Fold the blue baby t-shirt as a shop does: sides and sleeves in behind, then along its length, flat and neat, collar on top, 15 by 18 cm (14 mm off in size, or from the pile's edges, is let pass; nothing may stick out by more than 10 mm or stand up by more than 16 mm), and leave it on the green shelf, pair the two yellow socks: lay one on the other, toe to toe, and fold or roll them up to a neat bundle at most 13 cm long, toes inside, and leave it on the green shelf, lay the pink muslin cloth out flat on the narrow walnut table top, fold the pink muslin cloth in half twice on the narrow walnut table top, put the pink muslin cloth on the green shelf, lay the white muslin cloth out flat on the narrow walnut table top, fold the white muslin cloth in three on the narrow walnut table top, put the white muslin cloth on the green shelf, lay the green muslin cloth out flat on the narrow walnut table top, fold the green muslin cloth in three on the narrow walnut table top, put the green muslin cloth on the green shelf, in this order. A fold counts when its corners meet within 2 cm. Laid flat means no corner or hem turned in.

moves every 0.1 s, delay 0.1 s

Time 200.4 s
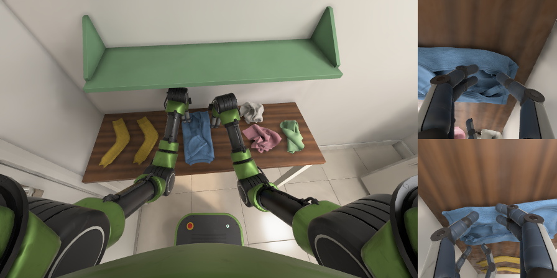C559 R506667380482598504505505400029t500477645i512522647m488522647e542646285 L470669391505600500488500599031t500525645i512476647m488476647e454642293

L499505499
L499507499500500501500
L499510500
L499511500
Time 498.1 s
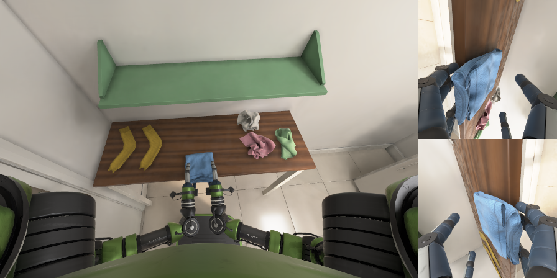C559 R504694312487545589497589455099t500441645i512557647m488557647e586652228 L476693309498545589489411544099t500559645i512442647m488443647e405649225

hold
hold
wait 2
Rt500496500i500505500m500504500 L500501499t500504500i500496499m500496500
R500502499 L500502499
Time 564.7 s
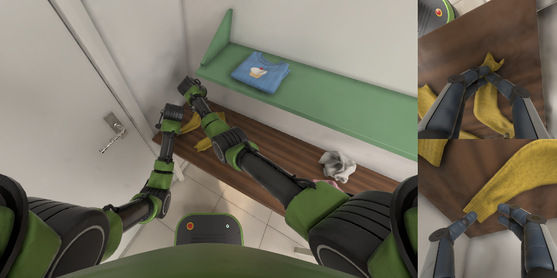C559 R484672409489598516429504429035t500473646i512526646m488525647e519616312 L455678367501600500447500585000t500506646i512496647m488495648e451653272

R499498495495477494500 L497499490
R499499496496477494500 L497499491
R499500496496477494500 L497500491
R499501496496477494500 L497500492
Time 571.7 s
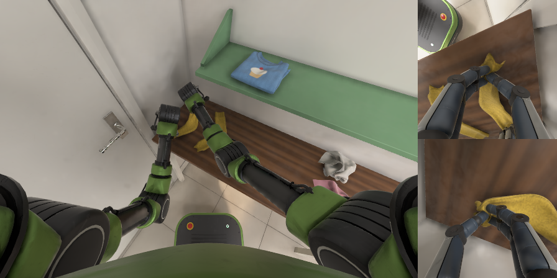C559 R481669403500598519495518402000t500494647i512506647m488506647e523629301 L455669361500600500446500584000t500506646i512496647m488495647e451653270

R522474494517501502500 L524474494500497500500
R528477492517501502500 L530477491500497500500
R532481490516501502500 L534480489500497500500
R534487489514501502500 L536486488500497500500
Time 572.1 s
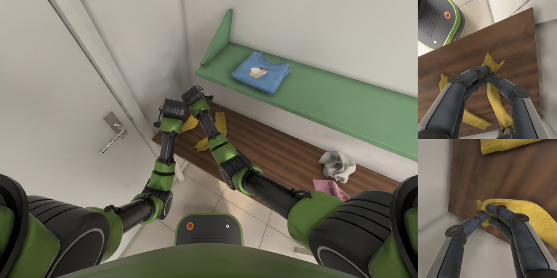C559 R487663402498594534494534406000t500494647i512506647m488506647e529639292 L461663360500600500444500583000t500506646i512496647m488495647e454652273

R534492489510501502500 L536491488500497500500
R534495489506500503500 L536495488501498499500
R534497490503500503500 L536497488502498499500
R535498490502500502500 L536498488502498498500
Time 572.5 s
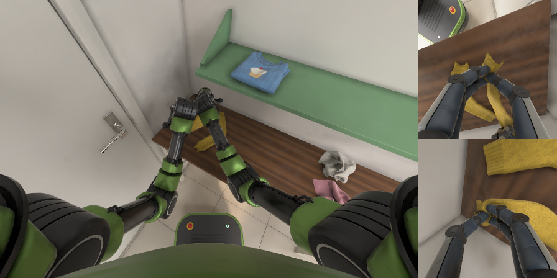C559 R499664400496590544492544410000t500494647i512506647m488506647e536649285 L473663356500600501442499582000t500506646i512496647m488495647e458655274

R535499489502500502500 L536499487
R535499487501501502500 L536499487502498498500
R534499487501501502500 L536499486
R532500487 L534500486502498499500
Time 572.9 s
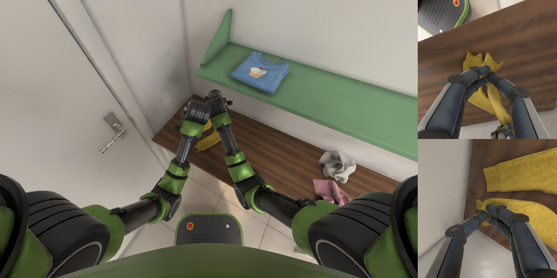C559 R510663396494589546490545411000t500494647i512506647m488506647e542653279 L485663353502600503440498580000t500506646i512496647m488495647e462655272

R530502487499501501500 L531502486
R525504488498501501500 L526504487501499499500
R521505489 L521505488501499499500
R516506491498501500500 L516505491501499499500
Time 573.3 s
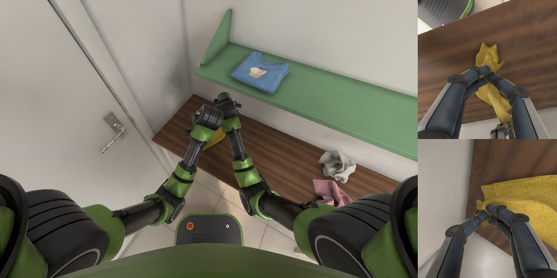C559 R519664392493589545489544411000t500494647i512506647m488506647e546655275 L495664348503600505439498579000t500506646i512496647m488495647e464655271

R512504493 L512505493501499499500
R507502496 L507503495
hold
L501500498
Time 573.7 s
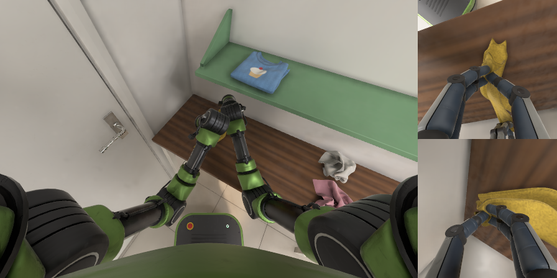C559 R522666391493590544488543410000t500494647i512506647m488506647e547656274 L498666347503600506438497579000t500506646i512496647m488495647e465656269

hold
hold
hold
hold
R499500499
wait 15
R501499498 L501499498
R503499497499500500500 L503500497
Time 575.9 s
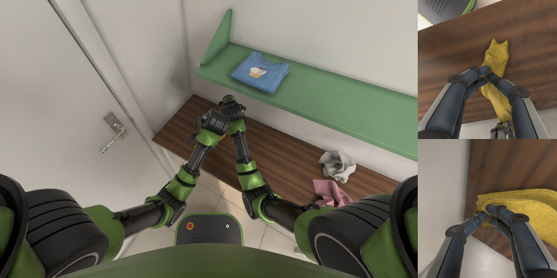C559 R522666391493590544488543410000t500494647i512506647m488506647e547656274 L498666347503600506438497579000t500506646i512496647m488495647e465656269

R506500496499499500500 L506500495
R509500495499498499500 L508501494
R509501495499498499500 L509503494500499500500
R507503496497498498500 L507505495
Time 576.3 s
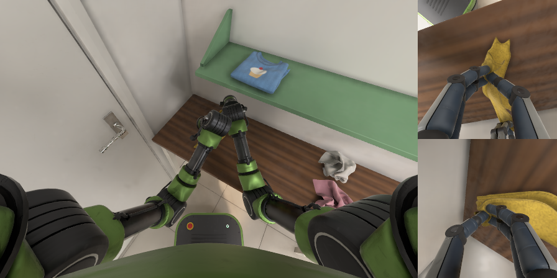C559 R524666390493590543490542410000t500494647i512506647m488506647e548656273 L500666345503600506438497579000t500506646i512496647m488495647e466656269

R502508499494498498500 L503510497499499500500
R498512501491499498500 L498513500
R492513505490499498500 L492514504498500501500
R488512507489500498500 L488513507
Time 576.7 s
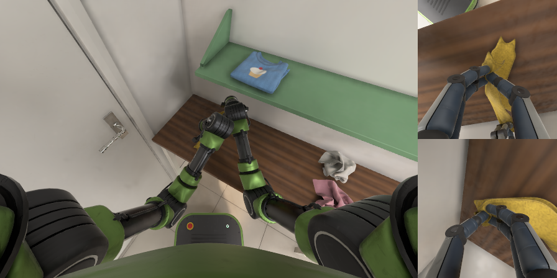C559 R525669389494593537492536407000t500494647i512506647m488506647e547655276 L501669345503600505437498578000t500506646i512496647m488495647e465656268

R485511508489500498500 L486512508498500501500
R485511508488500498500 L486513507
R487513508487500498500 L487514506498500501500
R489514507487500498500 L489515505
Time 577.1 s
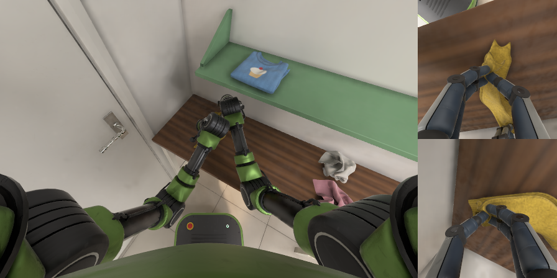C559 R521673392496597525493524403000t500494647i512506647m488506647e544651284 L497673347502600503438499578000t500506646i512496647m488495647e463656268

R491515506487500498500 L491515504499500501500
R493514505488500498500 L493514503499500501500
R495511503489500498500 L495512502499500501500
R496509502491500498500 L496510502499500501500
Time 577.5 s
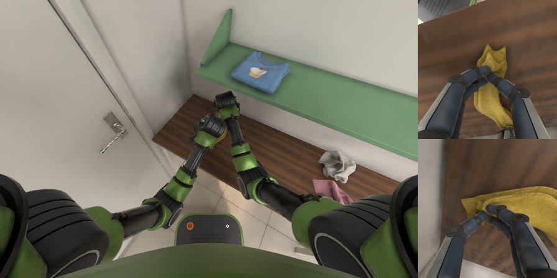C559 R518678394498599511493510401000t500494647i512506647m488506647e542647291 L494678349501600501438500578000t500506646i512496647m488495648e462657267

R497507501493500499500 L497508501
R498505500495500499500 L498506500
R499503500497500500500
hold
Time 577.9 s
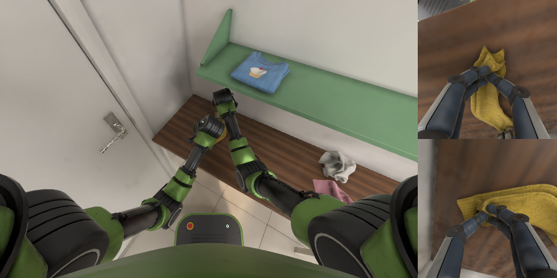C559 R517681394500600503493503400000t500494647i512506647m488506647e541644294 L493681349500600501438500578000t500506646i512496647m488495647e461657267

hold
hold
hold
R501499501499499500500t500526485m500480490 Lt500475485m500520489
R501500502498498500500t500518489i500488493m500488493 Lt500484490i500512493m500512493
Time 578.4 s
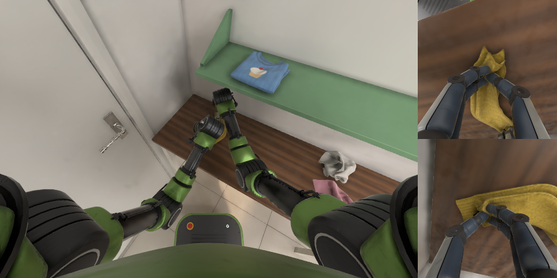C559 R517681394500600501494501400000t500494647i512506647m488506647e541644295 L493681349500600501438500578000t500506646i512496647m488495647e461657267

R501500503t500498497i500505498m500504498 L499500499499500500500t500503497i500494498m500495498
R501500504t500482499i500517499m500517499 Lt500516499i500481500m500486499
R501499504t500479500i500519500m500519500 L499500498t500517500i500483500m500481500
R501499504t500480501i500518501m500518501 Lt500520501i500481500m500481500
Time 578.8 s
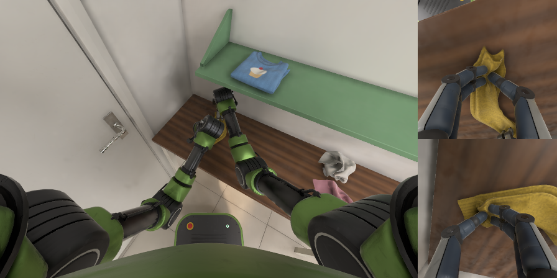C559 R518681396500600500495500400024t500479646i512520646m488520646e541643297 L493681349500600500438500578021t500520645i512482647m488482646e461657267

R500499503t500491500i500508500m500509500 Lt500510500i500490500m500489500
R500499503m500503500 L500500498t500504500i500495500m500496500
R500499504
R500499504
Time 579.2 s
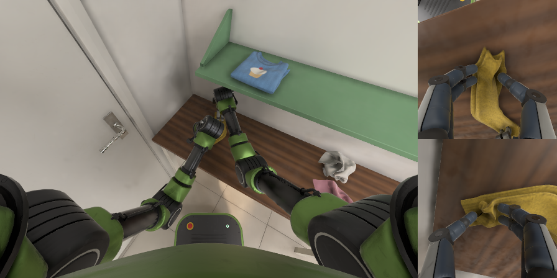C559 R518681397500600500495500400035t500473645i512525646m488526646e541642298 L493682349500600500438501578035t500526645i512475646m488475646e461657267

R500499504
R500499503
R500499502
hold
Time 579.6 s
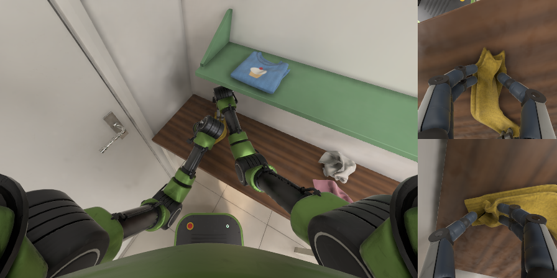C559 R518681398500600500495500400035t500473645i512525646m488526647e540641299 L493682349500600500438501578034t500526645i512475646m488475646e461657267

hold
hold
R499496498t500504500i500496500m500496500 L500496499
R498494497t500508500i500493500m500493500 L499493499
R497493496t500506498i500496499m500496499 L499487499
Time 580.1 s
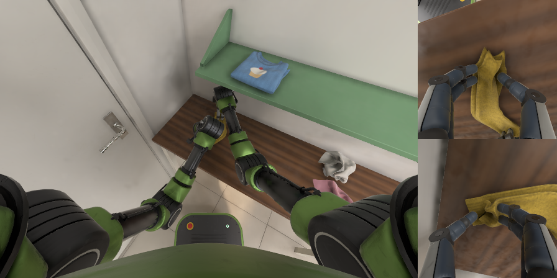C559 R518681398500600500495500400029t500476646i512523646m488523647e540641299 L493681349500600500438501578034t500526645i512475646m488475646e461657267

R497494495t500502500i500498500m500498500 L498483499
R497495494t500504500i500496500m500495500 L497479500501501500500
R497497495t500503501i500497501m500496501 L495477500
R497499495t500504500i500496500m500496500 L488476501502502500500
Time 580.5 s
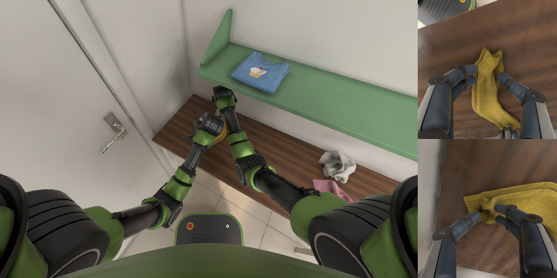C559 R517679397500600500495500400020t500481645i512519646m488518647e540642298 L492675349500600500438500579034t500526645i512475646m488475646e462656268

R497501496t500503499 L482477502502502499500
R498503497t500511496i500492497m500491497 L474479504503502499500
R499505498t500502499i500498499m500497499 L470483505502502499500
R500506498t500506498i500495498m500494498 L470487505502502499500
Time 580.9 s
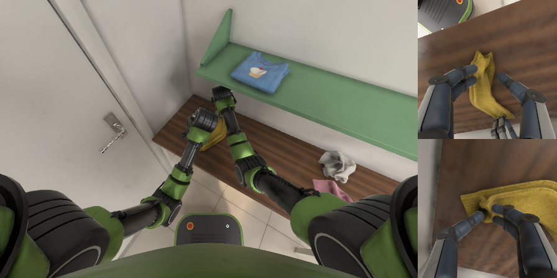C559 R516680396500600500495500400007t500489643i512513645m488512645e540642297 L485668350502600503440499580034t500526645i512475646m488475646e460657269

R500506499t500495503i500502502m500503502 L472491505
R500505499 L478494504502501499500
R500503499t500495502 L483496503
L490498501
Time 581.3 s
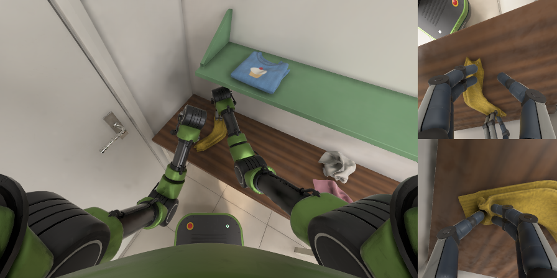C559 R516682396500600500495500400013t500484646i512515647m488515647e540642297 L478666352503600504441498581034t500526645i512475646m488475646e458657268

R500500499
hold
hold
hold
R501500501497502500500t500492500i500508500m500509500
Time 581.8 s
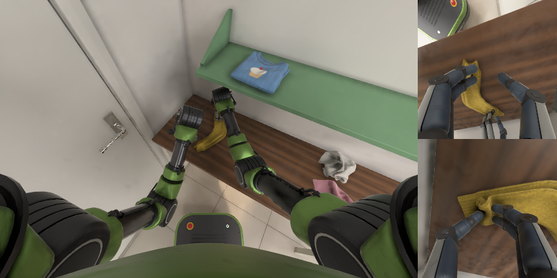C559 R516682396500600500495500400014t500484645i512515647m488515647e540642297 L477666352503600505441498581034t500526645i512475646m488475646e457657268

R501500502493504500500t500486500i500515500m500515500
R501500503i500514500
R501500503
R501500503t500496500
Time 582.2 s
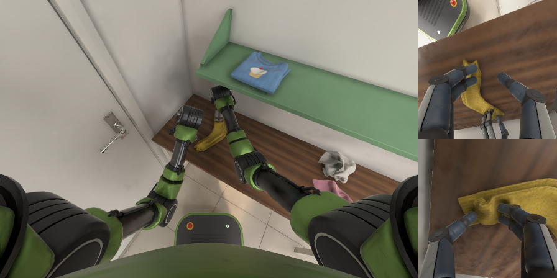C559 R516683397500600494492494401040t500471645i512528647m488529647e539639301 L477666352503600505441498581034t500526645i512475646m488475646e457657268

R501499503501500500500
R501499503
R500499504
R500499504501500500500
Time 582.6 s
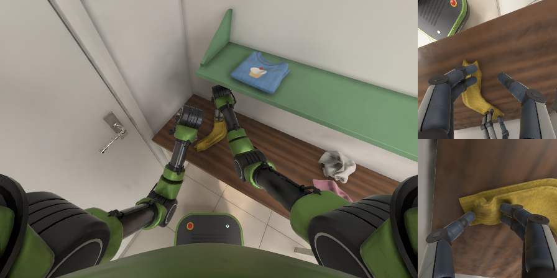C559 R516683398500600495492495401043t500469645i512530647m488530647e539639302 L477666352503600505441498581034t500526645i512475646m488475646e457657268

R500499504
R501499503501500500500
hold
hold
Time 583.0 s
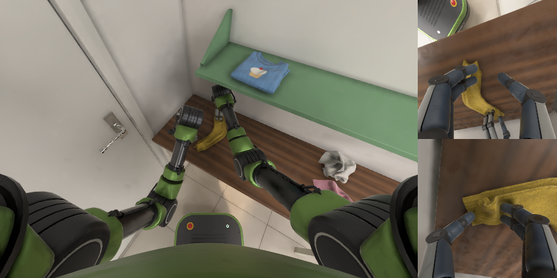C559 R516683400500600495492495400043t500469645i512530647m488530647e539638302 L477666352503600505441498581034t500526645i512475646m488475646e457657268

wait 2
R500495498502502500500t500505500i500495500m500494500
R501491497503504500500
R502488496504508500500i500495500
R503488495504511499500t500501500i500499500m500499500
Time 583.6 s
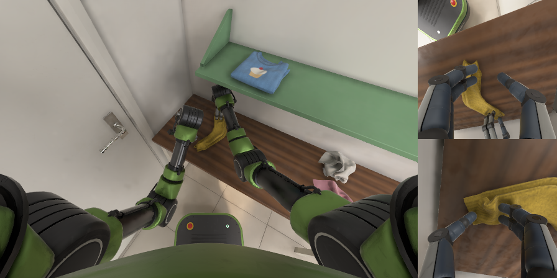C559 R517681399499600498488498401034t500474645i512526647m488525647e539639301 L477666352503600505441498581034t500526645i512475646m488475646e457657268

R504491493503514499500t500509498i500493498m500493498
R504495492501515499500t500503500i500497500m500498500
R503499493499515500500t500505499i500495499m500495499
R503502494498515501500t500498501i500501501m500501501
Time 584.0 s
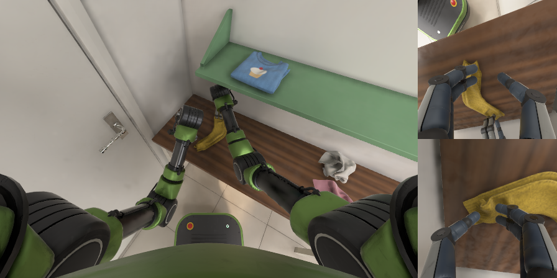C559 R518679397500600500471500404025t500478645i512521646m488521646e539640299 L477666352503600505441498581034t500526645i512475646m488475646e457657268

R503505495497512501500m500501500
R503508496496509501500
R502508498495505502500
R501508499
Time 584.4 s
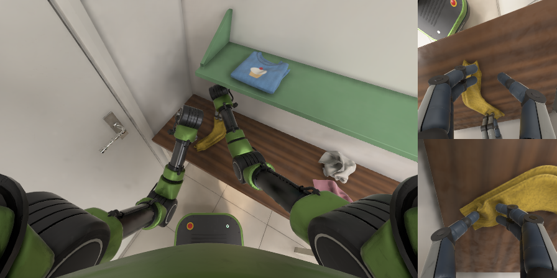C559 R519681396498600496462496408028t500477645i512522647m488522646e538639301 L477666352503600505441498581034t500526645i512475646m488475646e457657268

R500505499
R500503499
hold
hold
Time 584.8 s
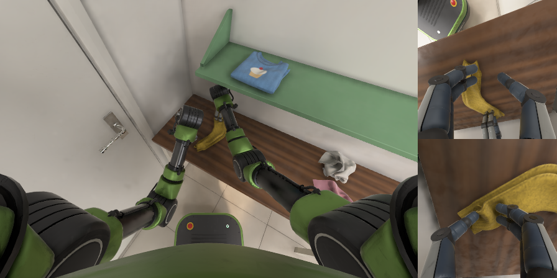C559 R519683396497600494461494408028t500477645i512523647m488522646e539639301 L477666352503600505441498581034t500526645i512475646m488475646e457657268

R500499500500498500500t500496500i500504500m500504500
R500499501501497499500t500487500i500513500m500513500
R500499503501496499500t500486500i500514500m500514500
R501499503501496499500
R501499503501495500500m500506500
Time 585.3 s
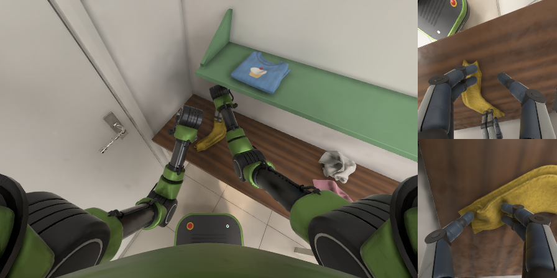C559 R519683397499600495465495406055t500463645i512535647m488535646e538638302 L477666352503600505441498581034t500526645i512475646m488475646e457657268

R501499503501496500500
R500499503501496500500t500499500
R500499503501496500500
R500499503
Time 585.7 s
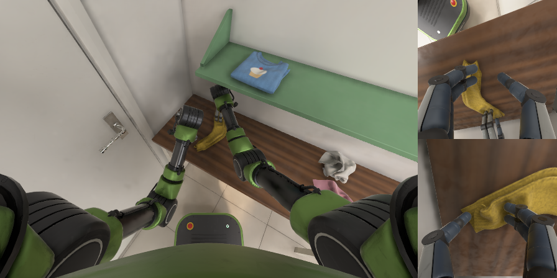C559 R519683398499600495469495405057t500462645i512537647m488537647e539638302 L477666352503600505441498581034t500526645i512475646m488475646e457657268

R501500503501497500500
R501500503501497500500
hold
R500499501
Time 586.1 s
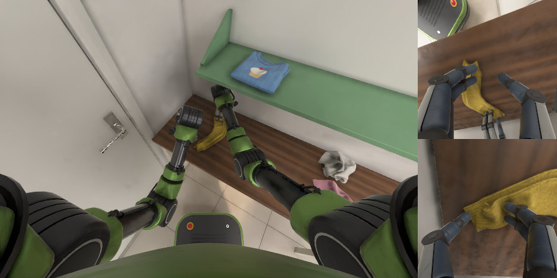C559 R519683400499600496472496404057t500462645i512537647m488537647e539638302 L477666352503600505441498581034t500526645i512475646m488475646e457657268

hold
R500499500
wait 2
R500497499501500500500t500504500i500496500m500496500 L497499498
R500494499502500499500t500508500i500493500m500493500 L493499497
R500490498504500499500t500506499i500495499m500495499 L487498496
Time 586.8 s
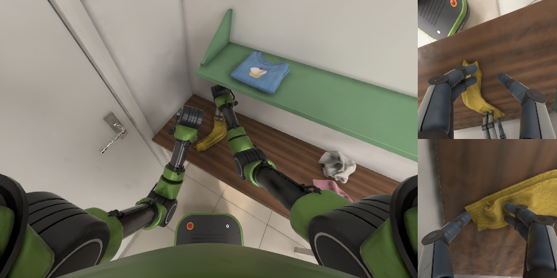C559 R519682400499600497472497404055t500464645i512536647m488536647e539638302 L476666352503600505441498581034t500526645i512475646m488475646e457657268

R500487497506501498500t500502500i500497500m500497500 L481498494
R499484496508501498500t500505500i500495500m500495500 L475497491
R498482495509502497500 L470497488
R496482489508506497500i500495500m500495500 L468498484
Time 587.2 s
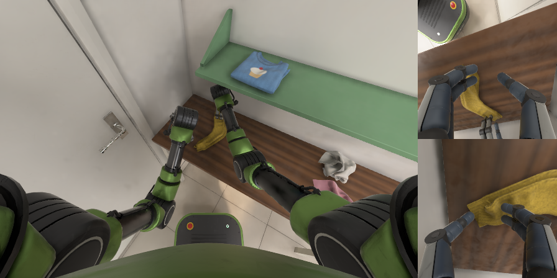C559 R519678399501600505471505404041t500471645i512529647m488529646e539640299 L469665350503600505441498581034t500526645i512475646m488475646e454658265

R494482481506510498500t500505499i500496499m500496499 L467499480500501500500
R490484469504514499500t500512497i500490498m500490498 L467500477501502500500
R487485458503515499500t500502500i500498500m500498500 L469501475
R483488451503516499500t500497501i500501501m500501501 L472501475501502500500
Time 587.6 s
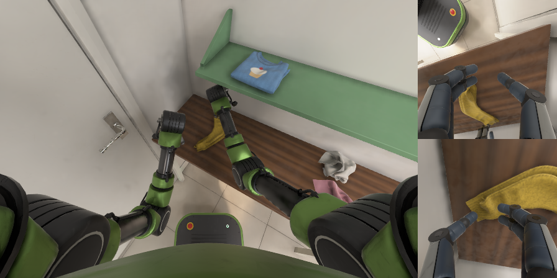C559 R516669394503599510462511408027t500478644i512523646m488523645e536641293 L459662344503600505442498581034t500526645i512475646m488475646e449656257

R480490448502516499500 L475501476501502500500
R478494450501515499500 L479501477
R477497454498514501500 L482502478501501500500
R477500457497513502500 L485502480501501500500
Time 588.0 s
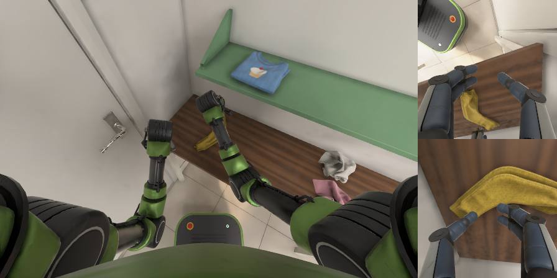C559 R510670377506599512446513417035t500473645i512525647m488525647e535649284 L451666337504600506444497583034t500526645i512475646m488475646e447661249

R477501459495513503500 L487502480
R476503459495513503500 L489503481
R476504460495513504500 L490503482500501500500
R477505462495512504500 L491503484
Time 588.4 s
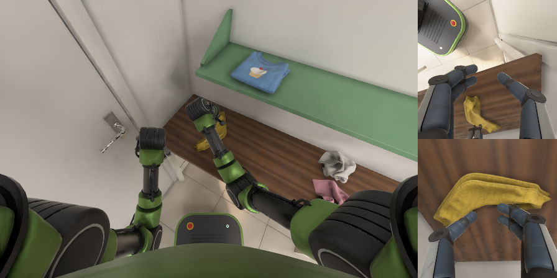C559 R502671364504600507434508425035t500473645i512525647m488525647e532650280 L447667331504600507444497583034t500526645i512475646m488475646e446661242

R479506466495511503500 L493503487501501500500
R481506471496509503500 L496503489
R484506476497507502500 L497502492
R488505481497506502500 L499501494
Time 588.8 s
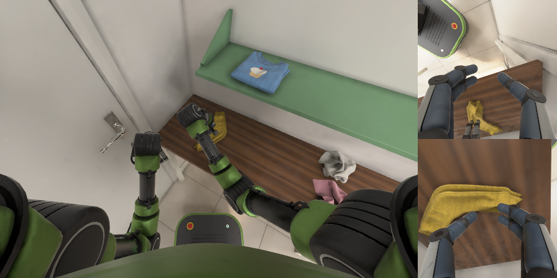C559 R496673355501600502427503432035t500473645i512525647m488525647e530651278 L445668328504600507445496583034t500526645i512475646m488475646e446661237

R492503486 L500501496
R496502492
R498501496 L500500498
hold
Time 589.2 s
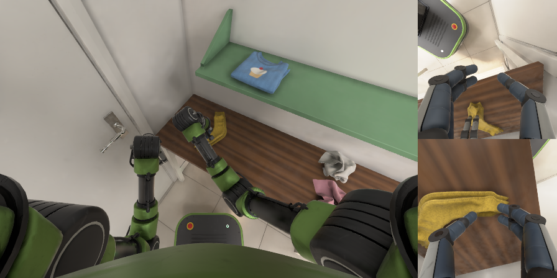C559 R493674351500600500424500435035t500473645i512525647m488525647e530651277 L445669327504600507445496583034t500526645i512475646m488475646e446661236

hold
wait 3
R501499499 L502499499
R502499499
hold
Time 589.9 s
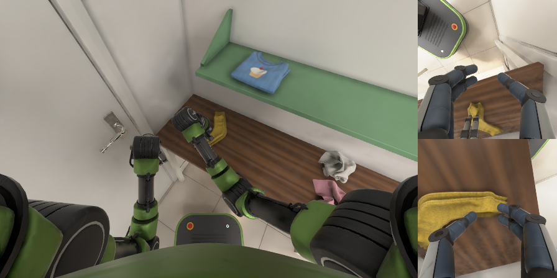C559 R493674351500600500424500435035t500473645i512525647m488525647e530651277 L445669326504600507445496583034t500526645i512475646m488475646e446661236

hold
hold
R500501499t500503500i500497500m500497500
R500502499t500504499i500496499m500497499
R499505498t500503500i500497500m500497500
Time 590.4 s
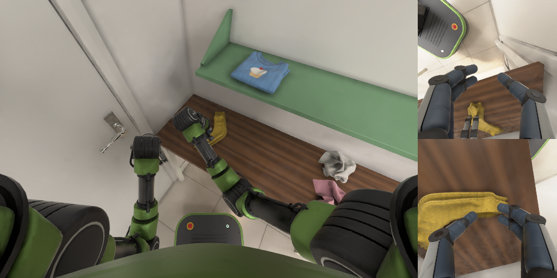C559 R493674351500600500424500435033t500474645i512524647m488524647e530651277 L445669326504600507445496583034t500526645i512475646m488475646e446661236

R499507498t500505499i500496499m500496499
R498510497t500499500i500501500m500501500
R498512497t500499500i500501500m500500501
R497513496m500501501
